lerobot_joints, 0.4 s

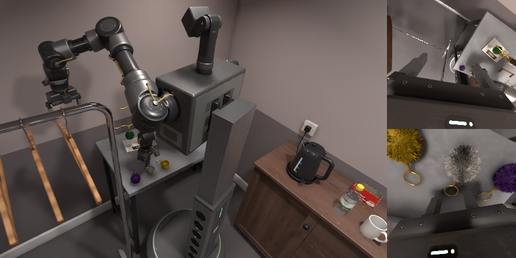R joints 58 -10 -115 76 -59 -24 -23, 333 64 19, -2 7 -100, -30 95 8, 46. L joints 118 -21 120 100 66 22 -167, 536 338 411, 0 0 -100, 0 -100 0, 110. Torso joints 903. Base. Camera -407 685 1038, 45 -66 -60, -77 -63 10
{"right_j1.pos": 58.1, "right_j2.pos": -9.9, "right_j3.pos": -115.4, "right_j4.pos": 75.7, "right_j5.pos": -59.0, "right_j6.pos": -24.1, "right_j7.pos": -22.9, "right_grip.pos": 42, "left_j1.pos": 118.0, "left_j2.pos": -20.9, "left_j3.pos": 119.9, "left_j4.pos": 100.4, "left_j5.pos": 66.5, "left_j6.pos": 22.3, "left_j7.pos": -167.2, "left_grip.pos": 100, "t1.pos": 903.1, "forward.pos": 0.0, "left.pos": 0.0, "turn_left.pos": 0.0}

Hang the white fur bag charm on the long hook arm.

{"right_j1.pos": 57.7, "right_j2.pos": -9.9, "right_j3.pos": -115.7, "right_j4.pos": 75.0, "right_j5.pos": -58.3, "right_j6.pos": -24.2, "right_j7.pos": -23.4, "right_grip.pos": 42, "left_j1.pos": 118.0, "left_j2.pos": -20.9, "left_j3.pos": 119.9, "left_j4.pos": 100.4, "left_j5.pos": 66.5, "left_j6.pos": 22.3, "left_j7.pos": -167.2, "left_grip.pos": 100, "t1.pos": 903.0, "forward.pos": 0.0, "left.pos": 0.0, "turn_left.pos": 0.0}
